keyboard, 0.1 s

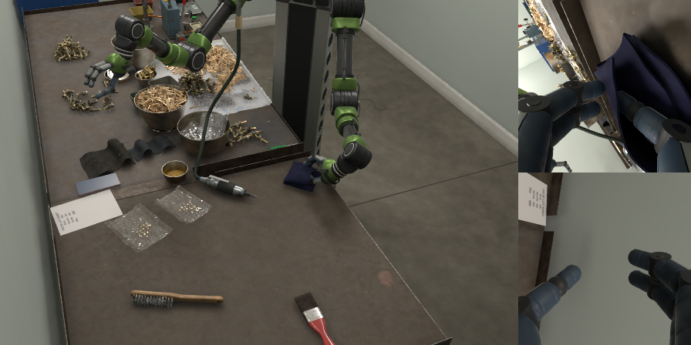R -522 931 1539, -56 39 -73, -24 -92 -31, 45, tips 0 -32 145, 12 31 146, -12 31 146. L 209 1235 1518, -60 41 68, -14 79 -60, 8, tips 0 16 146, 12 -8 143, -12 -11 143. Camera 1286, 2 64 77, 100 -2 0

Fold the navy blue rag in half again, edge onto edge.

L> x8 index 0 2 0 middle 0 2 0
